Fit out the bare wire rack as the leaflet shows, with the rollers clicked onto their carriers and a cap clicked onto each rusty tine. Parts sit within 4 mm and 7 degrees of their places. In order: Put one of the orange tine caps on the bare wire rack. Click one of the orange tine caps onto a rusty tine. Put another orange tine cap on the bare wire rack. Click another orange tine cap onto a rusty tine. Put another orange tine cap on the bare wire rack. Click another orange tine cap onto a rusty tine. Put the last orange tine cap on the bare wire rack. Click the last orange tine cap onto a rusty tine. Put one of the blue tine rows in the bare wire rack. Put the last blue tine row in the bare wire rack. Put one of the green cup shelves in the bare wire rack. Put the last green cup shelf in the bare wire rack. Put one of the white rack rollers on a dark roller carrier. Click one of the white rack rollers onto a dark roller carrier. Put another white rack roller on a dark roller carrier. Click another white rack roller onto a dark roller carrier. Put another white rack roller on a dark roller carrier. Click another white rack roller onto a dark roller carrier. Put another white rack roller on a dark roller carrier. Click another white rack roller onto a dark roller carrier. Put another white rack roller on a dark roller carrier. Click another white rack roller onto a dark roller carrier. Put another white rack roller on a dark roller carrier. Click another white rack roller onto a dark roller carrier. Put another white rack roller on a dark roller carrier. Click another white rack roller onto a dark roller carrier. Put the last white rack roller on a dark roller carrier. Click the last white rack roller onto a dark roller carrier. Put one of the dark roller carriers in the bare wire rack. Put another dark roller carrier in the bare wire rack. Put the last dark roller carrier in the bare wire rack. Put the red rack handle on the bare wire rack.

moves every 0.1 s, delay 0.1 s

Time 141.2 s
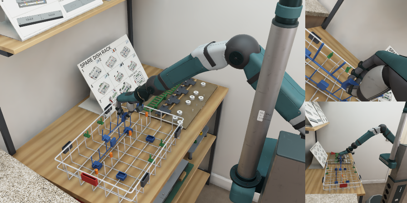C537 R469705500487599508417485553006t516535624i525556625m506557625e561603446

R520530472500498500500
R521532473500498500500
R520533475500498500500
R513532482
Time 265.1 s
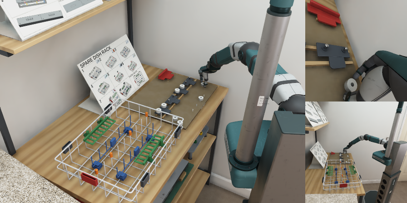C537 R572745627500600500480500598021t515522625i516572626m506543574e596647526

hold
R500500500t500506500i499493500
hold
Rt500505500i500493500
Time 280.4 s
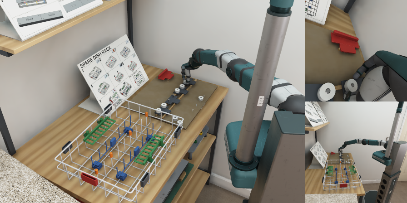C537 R546741628499600497471503596020t515522624i515572625m506544573e586663523

R514481478501500500500
R520495466
R524502458501501500500
R526504454
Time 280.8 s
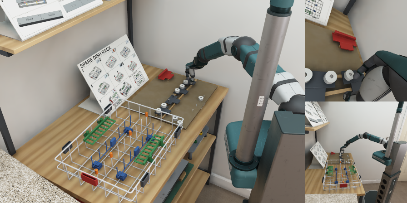C537 R552736618499600498471501596020t515522624i515572625m506544574e587639522

R526504453500500499500
R525505454500500499500
R521505459500500499500
R517504466
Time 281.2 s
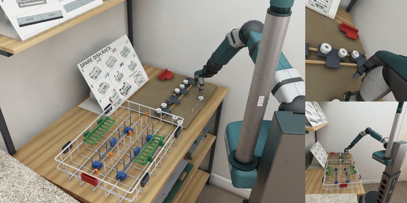C537 R562737600499600501472499596020t515522624i515572625m506544574e590621517

R511502478
hold
R502501498
hold
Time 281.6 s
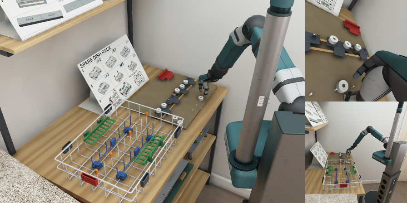C537 R565738592500600501472499596020t515522624i515572625m506544574e592615514

R500501500500500500500
R498505500
R494513500
R494518500499499500500
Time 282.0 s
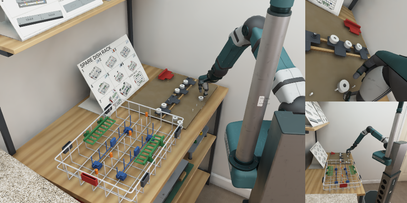C537 R565738592500600500472500596020t515522624i515572625m506544574e592615515

R496519500
R499513499
hold
hold
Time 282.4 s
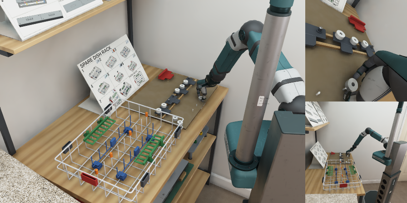C537 R564745592500600500471500596020t515522624i515572625m506544574e590621517

Rt500504500i500495500
hold
R500501499500500500500i500495500
Rt500503501i500494500
Ri500494500
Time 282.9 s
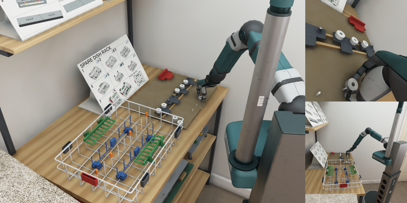C537 R564745592500600500471500596015t515526624i515569626m506544574e590621517

Rt500504500i500493499
Rt500501499i500497499
Rt500506498i501493498m500500499
Rt501511497i502489497m500500497
